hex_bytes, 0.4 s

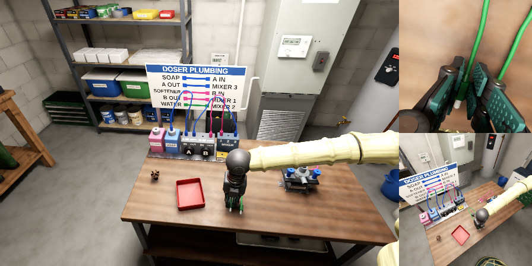R 130 710 438, 0 100 0, 98 0 -20, 15. Camera 730, 0 63 78, 100 0 0

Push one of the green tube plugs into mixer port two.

7F780B648800800800FFF
